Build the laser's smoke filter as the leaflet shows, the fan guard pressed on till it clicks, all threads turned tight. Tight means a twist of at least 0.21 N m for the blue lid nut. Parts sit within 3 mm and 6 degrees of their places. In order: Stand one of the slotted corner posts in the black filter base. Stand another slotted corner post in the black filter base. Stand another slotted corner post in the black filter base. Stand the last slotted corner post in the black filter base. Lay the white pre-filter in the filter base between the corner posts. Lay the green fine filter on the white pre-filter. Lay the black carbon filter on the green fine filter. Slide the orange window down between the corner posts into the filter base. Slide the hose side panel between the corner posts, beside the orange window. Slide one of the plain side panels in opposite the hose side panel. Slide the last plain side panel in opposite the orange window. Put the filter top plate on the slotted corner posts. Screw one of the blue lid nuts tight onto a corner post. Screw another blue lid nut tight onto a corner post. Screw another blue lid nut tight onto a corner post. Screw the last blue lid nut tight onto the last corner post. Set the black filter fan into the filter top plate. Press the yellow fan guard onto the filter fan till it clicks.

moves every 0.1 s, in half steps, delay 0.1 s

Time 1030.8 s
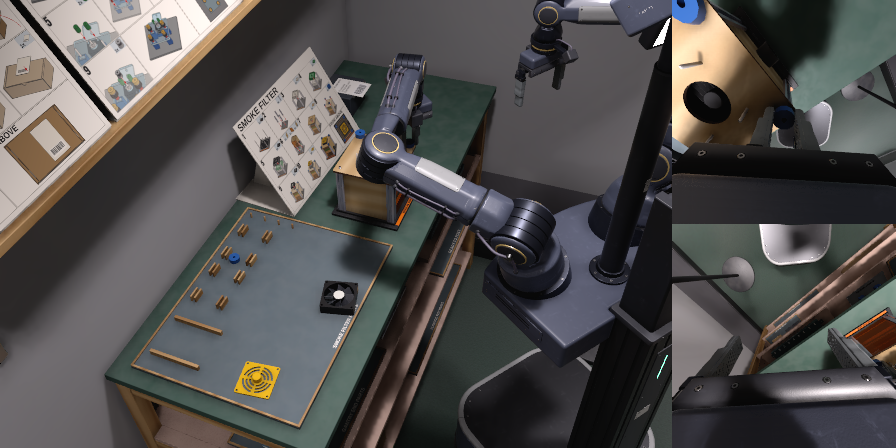C544 R610758616500600500414500448110e682690587 L532797623500600499597500523025e511746548

hold
L502500499502504499500
hold
hold
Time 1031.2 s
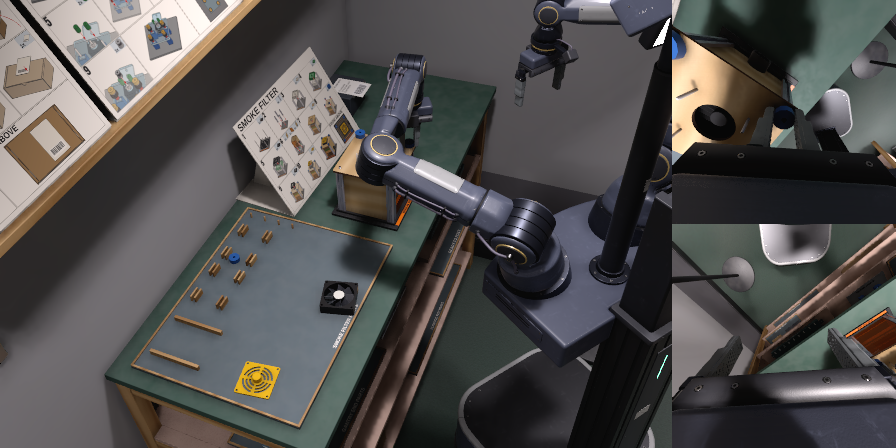C544 R610758616500600500414500449110e682690587 L532797623500600500599500511033e510746548

hold
L502498499
L502498499500492500500
L502498499500454500500
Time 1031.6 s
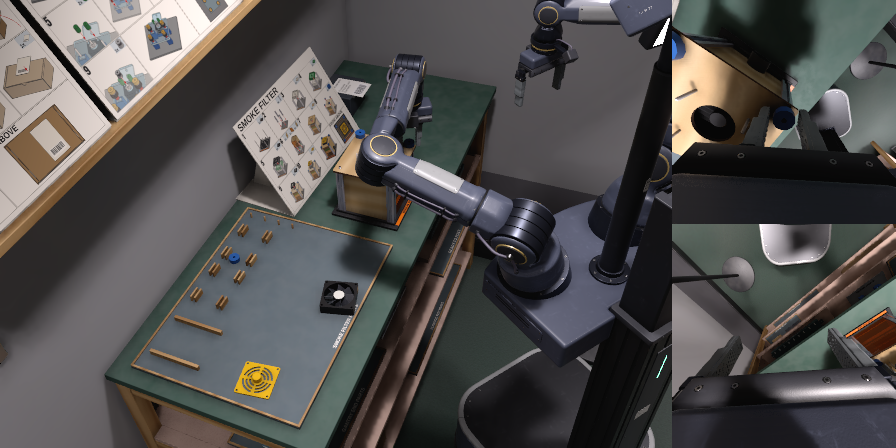C544 R610758616500600500414500449110e682690587 L532797623501600500599500513036e510747548

L502496499500414500500e504490503
L502496499498392501500
L501498497498386501500
L501498497500384500500e505482497
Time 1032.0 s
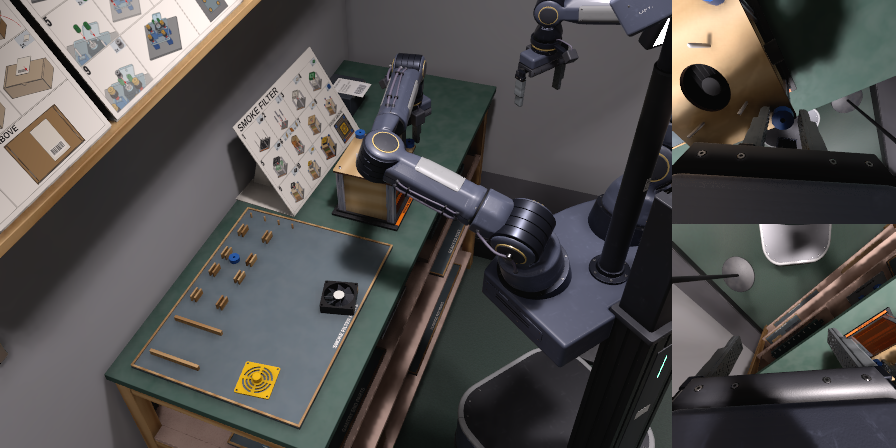C544 R610758616500600500414500449110e682690587 L532797623500600499567500574036e511743548

L502498499500386500500
L501498497498386501500e506484499
L502498499500386500500
L502500499500388500500e506486499
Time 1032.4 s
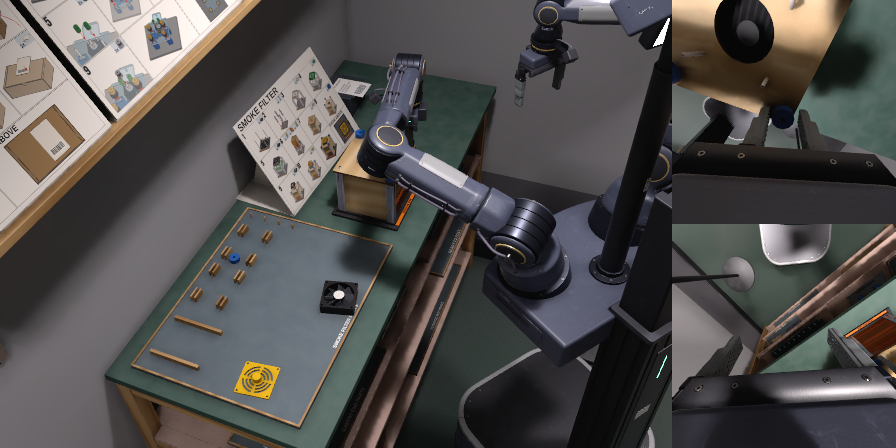C544 R610758616500600500414500449110e682690587 L532797623501600500491500600036e513739547

L501498497498386501500
L501498497498386501500e507484501
L502498499498388501500
L502498499500386500500
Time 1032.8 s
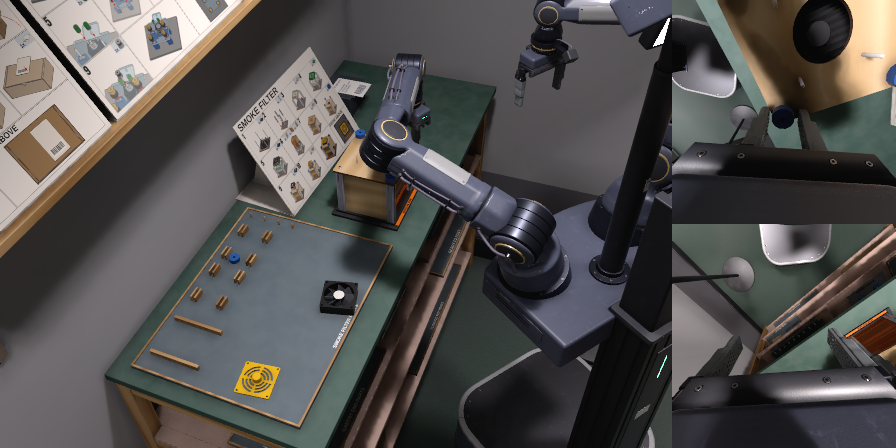C544 R610758616500600500414500448110e682690587 L532797623501600499421501561036e514735547

L502498499500388500500e511482499
L501498497500386500500
L503500496498388501500e510482502
L504496498498386501500
